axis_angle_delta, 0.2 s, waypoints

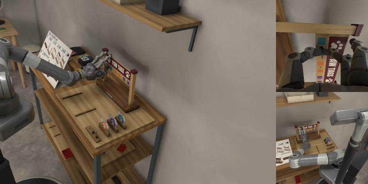R 755 -90 192, 91 -42 5, -4 2 100, 0, tips 0 -12 157, 30 96 176, 0 8 160, -30 99 175. Base. Camera -377 -841 937, 75 33 -57, 47 -88 10

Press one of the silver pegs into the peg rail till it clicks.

position: 0.0 0.0 0.0; thumb: 0.0 -0.2 0.0; index: 0.0 0.0 0.0; ring: 0.0 0.0 0.0
